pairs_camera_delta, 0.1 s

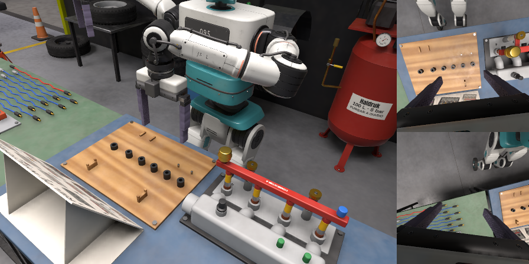R -454 -417 1113, -3 80 59, 54 51 -67, 128. L -96 -9 774, -3 81 59, 83 35 -44, 128. Base. Camera 651, 4 -80 -60

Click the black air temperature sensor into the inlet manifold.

R: position x=+0 y=-1 z=-1 rotation rx=+0.0 ry=+0.0 rz=+0.0 | L: position x=-2 y=-1 z=+1 rotation rx=+0.2 ry=-0.1 rz=+0.2 | base forward=+0 left=+0 turn_left=+0.0
